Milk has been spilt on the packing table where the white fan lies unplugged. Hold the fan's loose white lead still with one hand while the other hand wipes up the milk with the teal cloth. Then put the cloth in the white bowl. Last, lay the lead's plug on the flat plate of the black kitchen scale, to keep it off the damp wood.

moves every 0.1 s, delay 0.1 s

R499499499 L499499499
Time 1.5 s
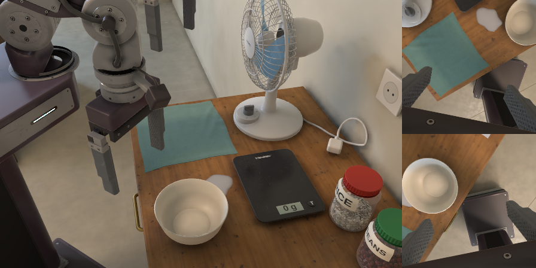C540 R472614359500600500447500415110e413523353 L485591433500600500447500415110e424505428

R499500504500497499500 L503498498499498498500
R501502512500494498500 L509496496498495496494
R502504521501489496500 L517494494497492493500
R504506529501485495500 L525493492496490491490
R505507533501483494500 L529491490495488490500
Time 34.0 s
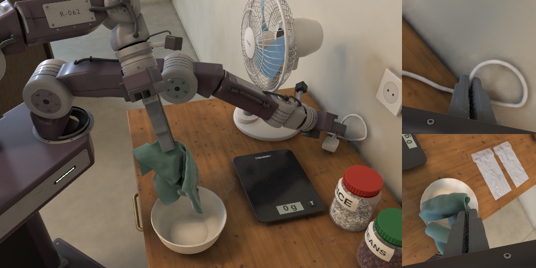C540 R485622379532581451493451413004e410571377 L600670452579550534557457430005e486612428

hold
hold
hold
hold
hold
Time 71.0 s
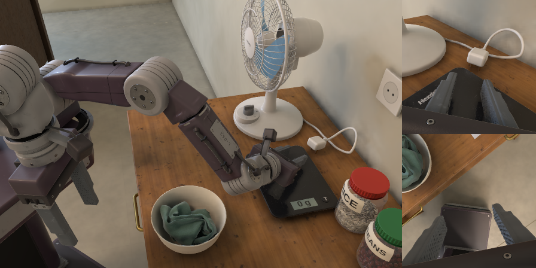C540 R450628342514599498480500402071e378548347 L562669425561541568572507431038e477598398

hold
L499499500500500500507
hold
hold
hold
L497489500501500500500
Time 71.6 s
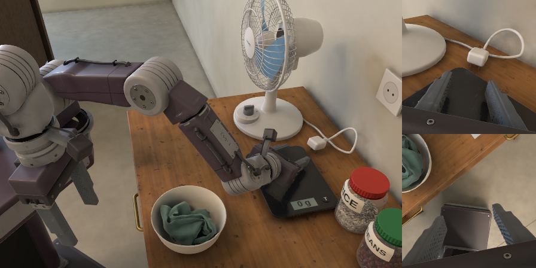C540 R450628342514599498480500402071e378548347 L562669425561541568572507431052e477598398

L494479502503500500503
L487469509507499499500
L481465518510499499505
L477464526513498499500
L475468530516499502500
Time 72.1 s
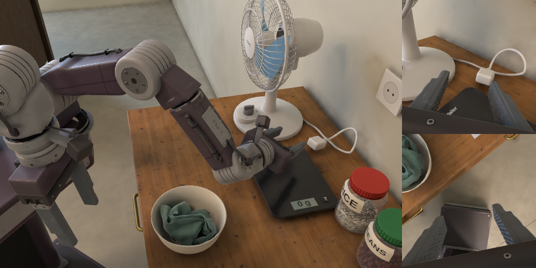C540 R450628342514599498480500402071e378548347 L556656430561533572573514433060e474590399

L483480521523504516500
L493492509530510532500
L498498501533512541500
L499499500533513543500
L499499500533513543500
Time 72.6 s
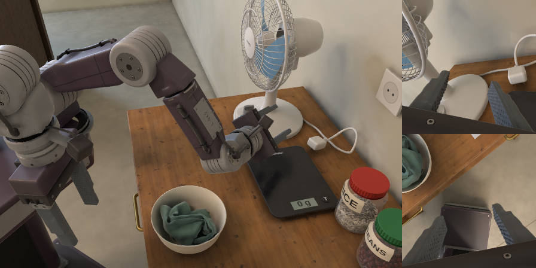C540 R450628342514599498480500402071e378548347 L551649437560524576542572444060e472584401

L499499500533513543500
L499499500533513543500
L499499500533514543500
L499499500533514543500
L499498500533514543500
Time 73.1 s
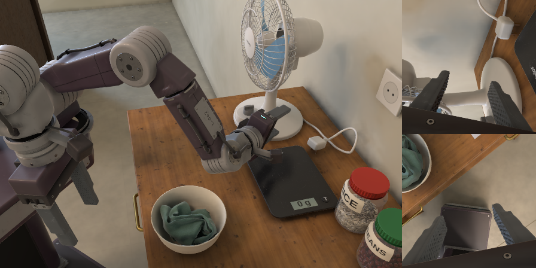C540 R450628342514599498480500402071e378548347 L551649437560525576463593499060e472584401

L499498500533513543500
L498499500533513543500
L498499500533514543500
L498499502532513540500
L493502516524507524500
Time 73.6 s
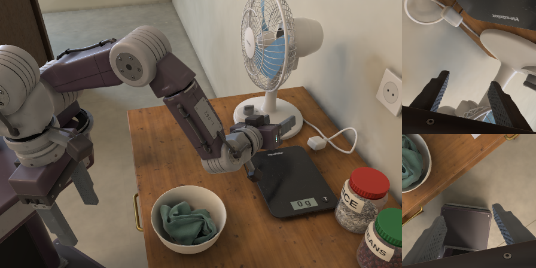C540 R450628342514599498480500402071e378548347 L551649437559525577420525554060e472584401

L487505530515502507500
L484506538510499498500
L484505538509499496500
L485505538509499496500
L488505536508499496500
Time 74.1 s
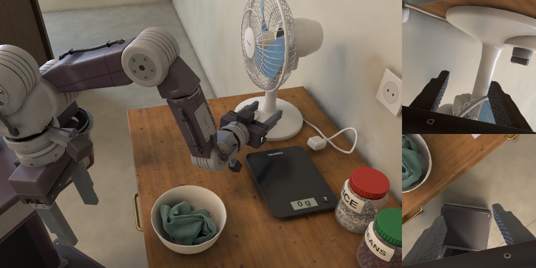C540 R450628342514599498480500402071e378548347 L545652453559511580420501560060e476587406

L496504530505499497500
L503503523
L506502515
L505500510
L502499505
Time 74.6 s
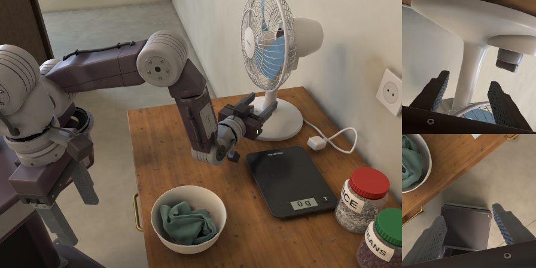C540 R450628342514599498480500402071e378548347 L545654466559504581419500559060e481593415

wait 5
L499499499
hold
hold
hold
L502499504
L506499509
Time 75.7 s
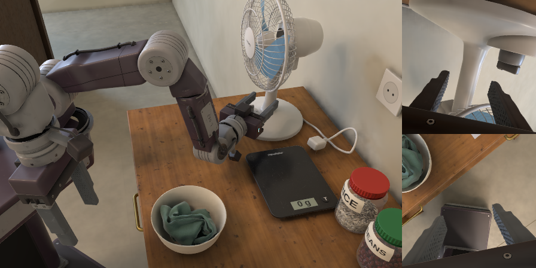C540 R450628342514599497480500402071e378548347 L546654467559504581419500559060e481593416

L509499515
L511499517
L511500517
L510499515
L507499511
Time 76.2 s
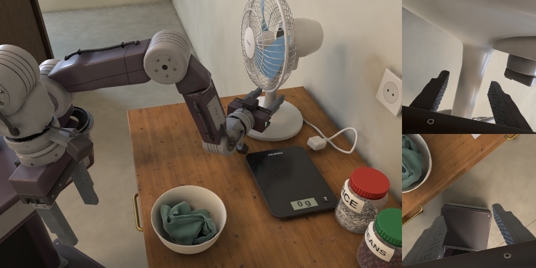C540 R450628342514599498480500402071e378548347 L552655475558504581419500558060e482595421

L505499507
L502499504
hold
hold
L498498499501500500482
hold
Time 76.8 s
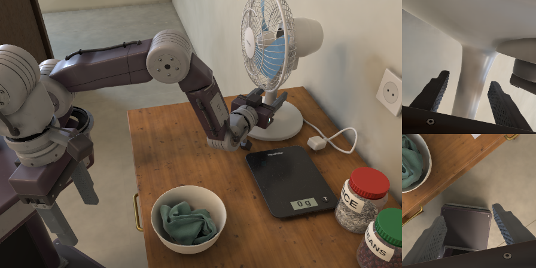C540 R450628342514599497480500402071e378548347 L554655478559504581419500559060e483597424

L499499500500500500500
L499499500
hold
L498498499500500500460
L499498499500500500460
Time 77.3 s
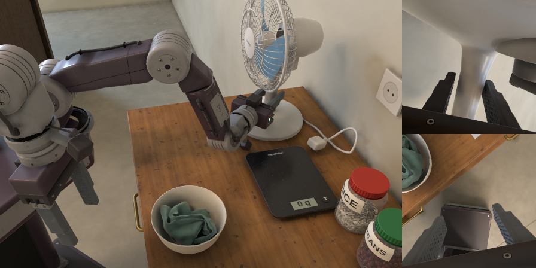C540 R450628342514599497480500402071e378548347 L554655478559504581419500559042e483597424

L499498499500500500490
L499498499500500500490
L499498499500500500490
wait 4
L500498497500503500500
L500498495500505500500
L500498492500507500500
L500497491500508500500
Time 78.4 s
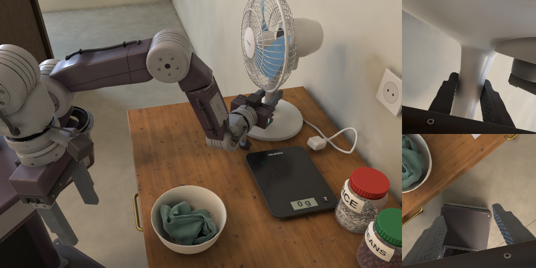C540 R450628342514599497480500402071e378548347 L554655478560504580420500560033e483596424

hold
hold
hold
hold
hold
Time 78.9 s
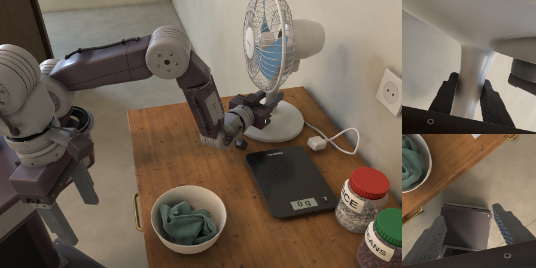C540 R450628342514599497480500402071e378548347 L555655477565504576424500565033e482595425

L498497494500504500500
L498497491500507500500
L498497489500508500500
L498497489500509500500
L498497489501509500500
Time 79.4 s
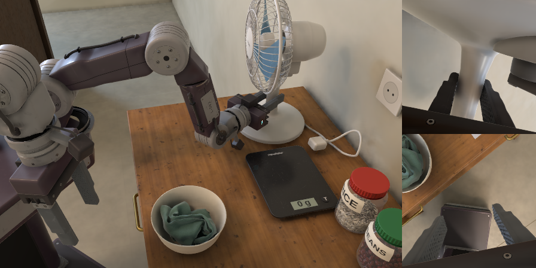C540 R450628342514599497480500402071e378548347 L555655474572504569430500572033e482593426

L497497490500509500500
L497497492500507500500
L497498494500504500500
hold
hold
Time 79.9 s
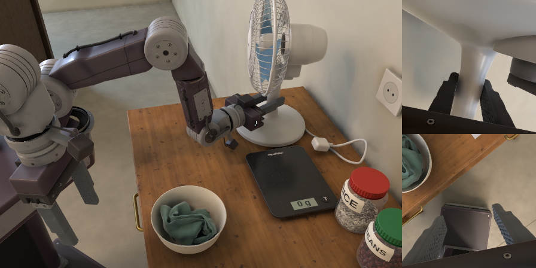C540 R450628342514599497480500402071e378548347 L555655471579504561439500579033e481591428

L497498497
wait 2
L498498498501501499510
L498498498501501499526
hold
L497499499500500500500
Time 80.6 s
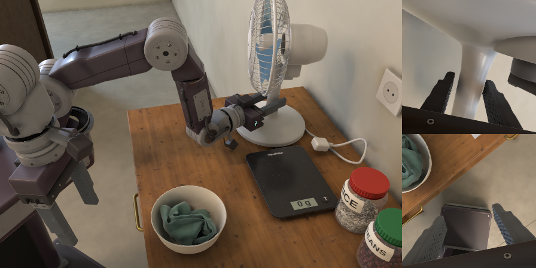C540 R450628342514599497480500402071e378548347 L555655470580503560440500580059e481592429

L493500496
L487499491
L479497485
L475497480500500500500
L478498475499501501500
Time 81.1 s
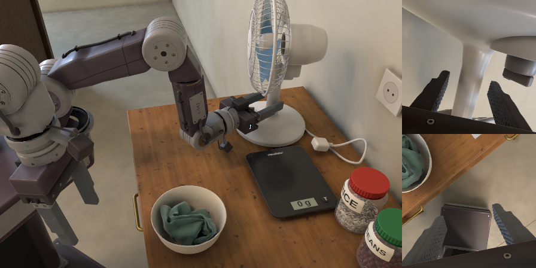C540 R450628342514599497480500402071e378548347 L550655467580504560440500580059e481590426

L485499472498503503500
L498501466497506506500
L511503462495510509503
L519504461493512511500
L522505463493512511500
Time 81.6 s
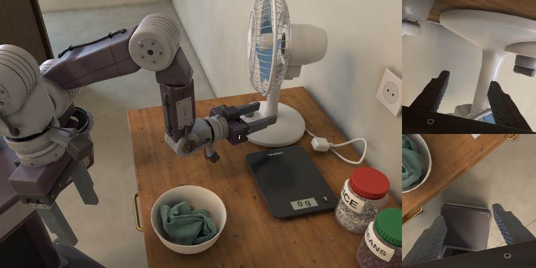C540 R450628342514599497480500402071e378548347 L546655451584513552447499585062e477584417

L527507468494512512500
L531510476494512513500
L535512484494512513500
L537514490495511512500
L532513496496509510500
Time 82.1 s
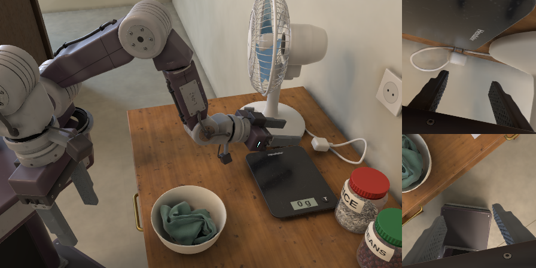C540 R450628342514599498480500402071e378548347 L562661436587537532466499594062e474579418

L525511499497507507500
L517508500
L510506502499502501500
L504503501
hold
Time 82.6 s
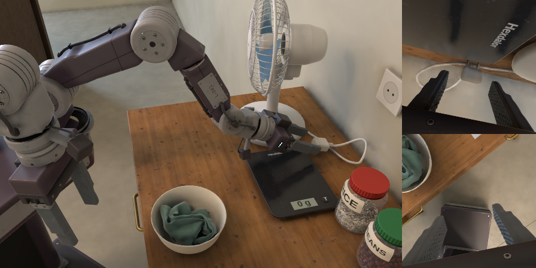C540 R450628342514599498480500402071e378548347 L574667435585547522475500597062e477584422

hold
hold
hold
L503501501
L508503503
L512505504
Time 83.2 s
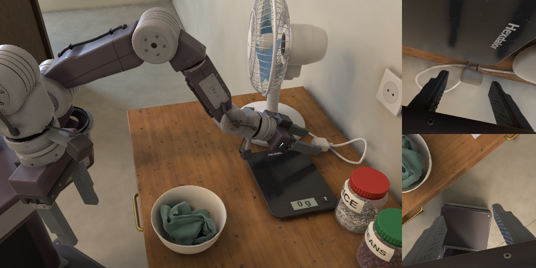C540 R450628342514599497480500402071e378548347 L575667435586547521476501597062e478585423

L514507504
L514507504
L513505503
L510503502
L506502502
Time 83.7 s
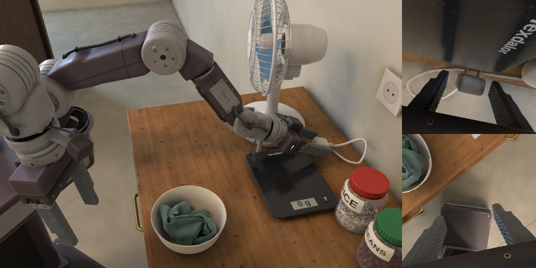C540 R450628342514599497480500402071e378548347 L583671437585547522475500597062e481592424

hold
L500499500
hold
L499498500500500500484
L499498500
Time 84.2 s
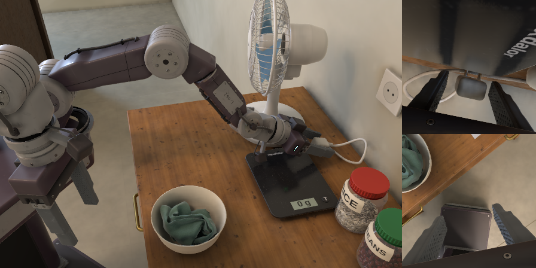C540 R450628342514599497480500402071e378548347 L585672438586547521476500597062e482594425

hold
hold
L499499499500500500484
hold
hold
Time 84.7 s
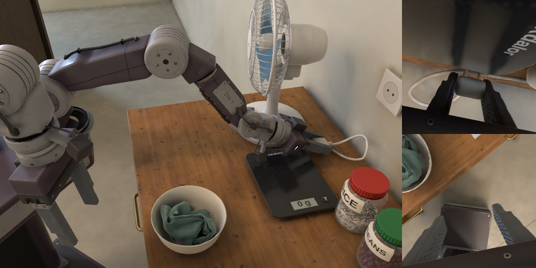C540 R450628342514599497480500402071e378548347 L585672438585547521475500597036e482594425

hold
L498499500500500500490
L498499500500500500490
L499499500500500500490
L499499500
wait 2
L498493499500497500500
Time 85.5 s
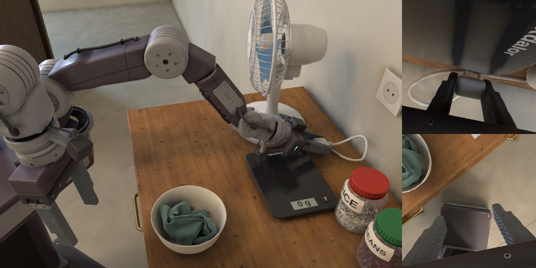C540 R450628342514599497480500402071e378548347 L585672438585547521475500597035e482594424

L497487498500494500500
L493481494500492501500
L486480490500491502500
L479486485498494505500
L473494482497498508500
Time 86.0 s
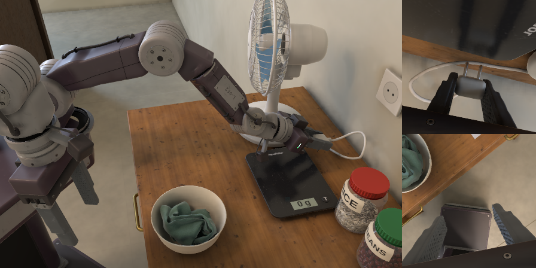C540 R450628342514599497480500402071e378548347 L582666435582549530466500594035e480589420

L470499481497499510500
L470501481497500510500
L475503484497500508500
L480504487497500505500
L487505492498500503500
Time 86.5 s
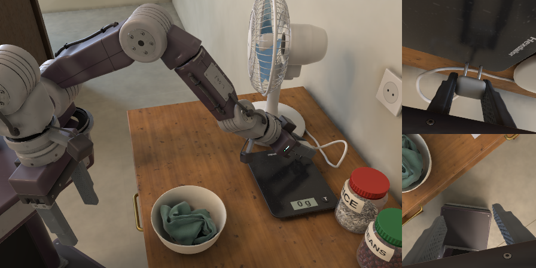C540 R450628342514599497480500402071e378548347 L568666426573562528464500593035e474579416

L493505495
L496504497
L497503498
hold
L498499500
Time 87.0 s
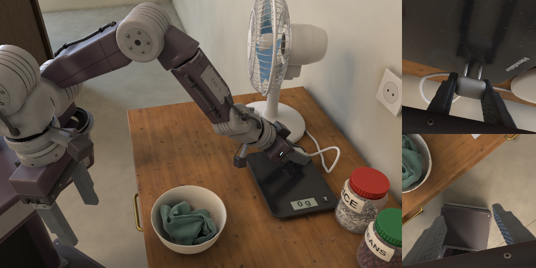C540 R450628342514599497480500402071e378548347 L565669424571564527464501593035e473579414

hold
hold
L499499500500500500510
hold
L499499500500500500505
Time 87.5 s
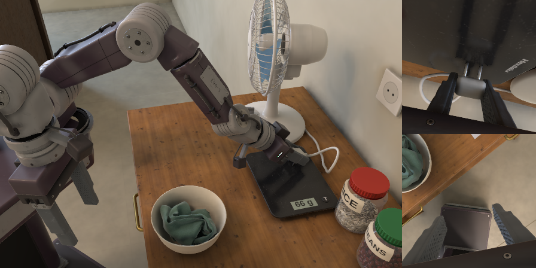C540 R450628342514599497480500402071e378548347 L565669424571565527464500593035e473579414

hold
hold
hold
L499499500500500500505
hold
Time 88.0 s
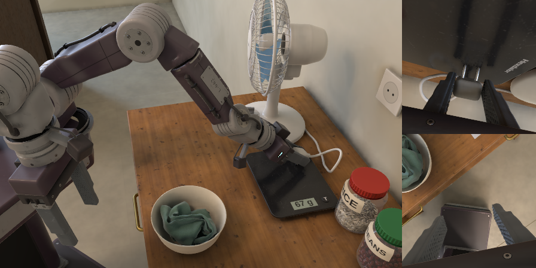C540 R450628342514599497480500402071e378548347 L565669424571565527464500593040e473579414

hold
hold
L498498500500500500506
hold
L499498500500500499507
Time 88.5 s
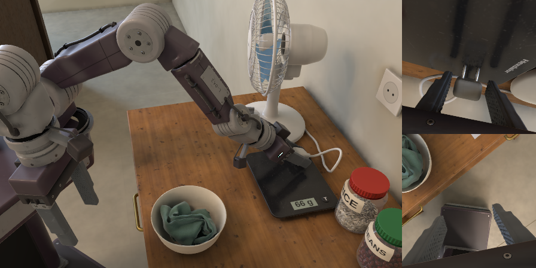C540 R450628342514599497480500402071e378548347 L565669424571565527464500593051e473579414

hold
L499499499
hold
hold
hold
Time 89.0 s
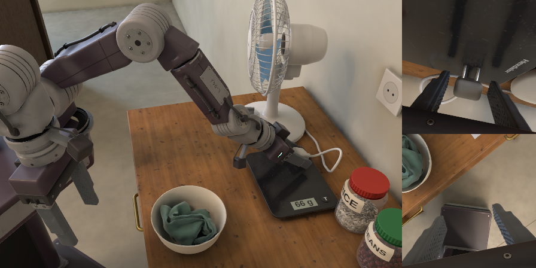C540 R450628342514599497480500402071e378548347 L565669424572564527464501593058e473579414

L494494498
L489490496500500500504
L484485493
L481482491501500500504
L479479488
L477477486
